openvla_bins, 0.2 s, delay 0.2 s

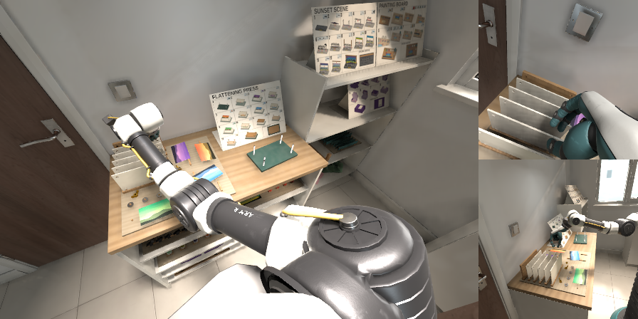R -376 -51 728, -27 74 62, -36 -67 64, 16, tips 15 31 125, 24 63 125, 6 63 125, -10 40 66, -21 39 59. Base. Head -40 46. Camera 707, 0 -69 -72

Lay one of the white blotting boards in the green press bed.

120 130 121 129 126 125 43 128 128 128 128 128 128 128 128 128 128 128 128 128 128 128 128 128 128 128 128
